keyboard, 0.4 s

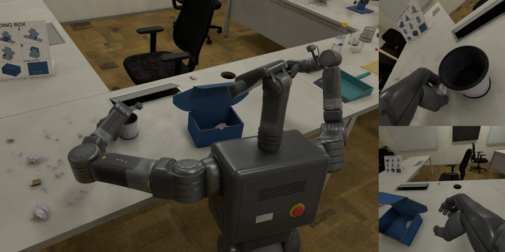R 433 702 1259, -62 76 -19, -29 0 96, 37, tips 15 21 124, 21 73 125, 4 72 125, -12 73 122, -28 75 109. L -282 937 1104, 0 100 0, 71 0 -71, 13, tips 15 -31 124, 21 -58 125, 4 -60 125, -12 -54 121, -28 -56 109. Base. Camera 963, 3 61 79, 100 -6 0

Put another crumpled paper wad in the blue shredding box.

R> x1 L> r81 x2 thumb 0 2 1 index 0 -1 1 ring 0 1 0 little 1 2 0
